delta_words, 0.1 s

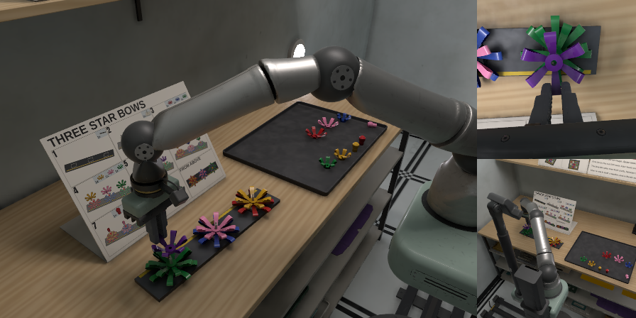R -167 565 596, 1 100 0, -60 0 -80, 11. Camera 1455, 0 53 84, 100 0 0

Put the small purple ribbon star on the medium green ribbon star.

R left 1 down 3 near 1 tipaway 0 close 5
